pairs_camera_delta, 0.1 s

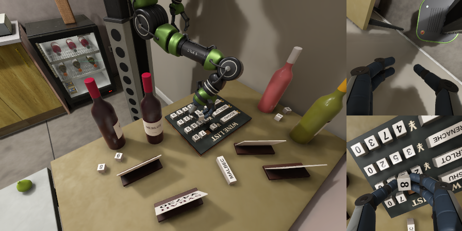R 118 -1 682, 0 59 81, 95 -24 17, 20, tips 0 -19 144, 12 18 146, -12 18 146. L 55 -557 1026, 30 75 58, -87 -4 50, 36, tips 0 27 145, 12 -26 146, -12 -26 146. Base. Camera 1389, -1 -70 -72

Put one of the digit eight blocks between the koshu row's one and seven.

R: position x=+28 y=+35 z=-16 rotation rx=-0.1 ry=+19.5 rz=+19.8 grip=-15 thumb thumb_x=+0 thumb_y=+8 thumb_z=-3 index index_x=+0 index_y=-7 index_z=-2 middle middle_x=+0 middle_y=-6 middle_z=-2 | L: position x=+0 y=+0 z=+0 rotation rx=+0.1 ry=+0.0 rz=+0.0 grip=-1 thumb thumb_x=+0 thumb_y=-1 thumb_z=+0 index index_x=+0 index_y=+0 index_z=+0 middle middle_x=+0 middle_y=+0 middle_z=+0 | base forward=+0 left=+0 turn_left=+0.0
